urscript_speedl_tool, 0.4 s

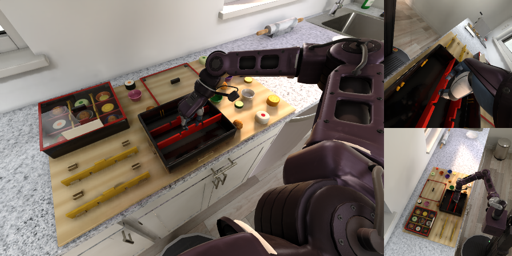R -2 425 346, 0 100 1, -85 1 -53, 15, tips 13 20 105, 12 58 105, 5 38 53, -8 35 48, -17 32 45. Base. Camera 1420, 0 79 62, 100 0 0

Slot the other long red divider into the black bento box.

speedl(in_tool([0.000, 0.001, 0.026, 0.00, 0.00, 0.00]), a=5)
rq_move(254)
set_thumb([0.000, 0.000, 0.000])
set_index([0.000, 0.000, 0.000])
set_middle([0.000, 0.000, 0.000])
set_ring([0.000, 0.000, 0.000])
set_little([0.000, 0.000, 0.000])
set_base([0.000, 0.000, 0.000])
